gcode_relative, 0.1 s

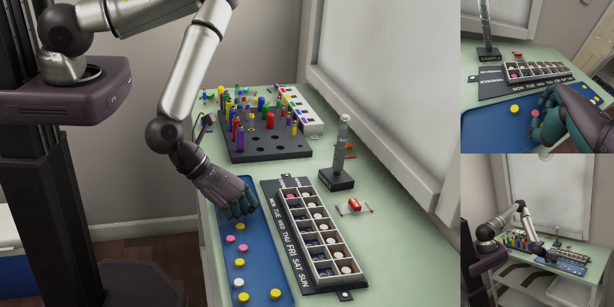R 455 -170 10, 21 26 -94, 86 -51 5, 13, tips 17 27 107, 18 67 108, 6 44 74, -10 40 66, -22 39 60. Base. Camera 493 -868 571, -7 86 -51, 100 8 -1

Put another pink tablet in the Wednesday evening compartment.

G91 G1 X0.0 Y0.0 Z0.0 A0.0 B0.0 C0.0 S13.2
